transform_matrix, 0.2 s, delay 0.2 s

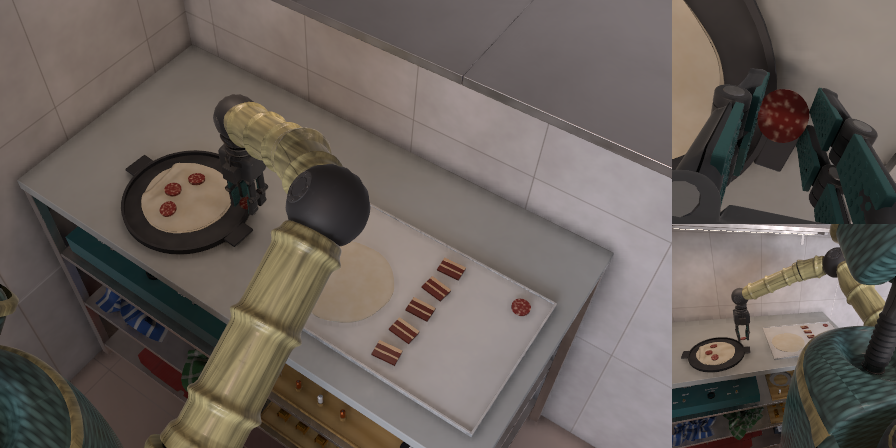R 771 167 72, -2 0 -100, 2 -100 0, 34. Camera -16 -600 1340, 51 35 -78, 55 -83 -1
matrix: 1.000 0.024 -0.015 0.771 0.024 -1.000 -0.004 0.167 -0.015 0.003 -1.000 0.072; gripper: 0.034

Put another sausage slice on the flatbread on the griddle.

matrix: 1.000 0.015 -0.007 0.765 0.015 -1.000 -0.004 0.257 -0.007 0.004 -1.000 0.059; gripper: 0.033
